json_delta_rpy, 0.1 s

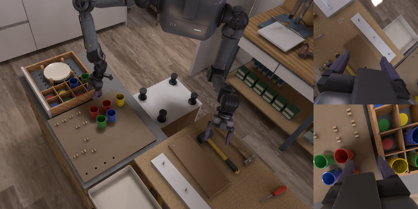R 292 -483 137, 24 -24 -94, -70 -71 0, 72. L 559 280 355, 50 0 -87, 0 -100 0, 94. Camera 1307 22 1443, -63 -5 -78, -22 97 11

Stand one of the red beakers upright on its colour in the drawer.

{"right": {"position": {"x": 19.4, "y": 10.2, "z": -0.1}, "rotation": {"roll": 0.0, "pitch": 0.0, "yaw": 3.2}}}
